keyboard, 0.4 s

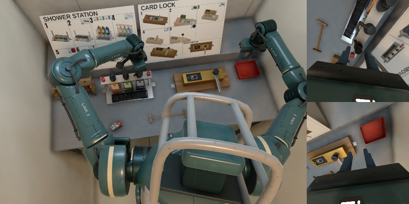R 456 898 573, 0 100 1, 100 0 1, 34. L -73 895 497, 1 100 1, -41 -1 91, 44. Base. Camera 1089, 0 94 35, 100 0 0

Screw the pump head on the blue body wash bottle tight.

L> f39 q1
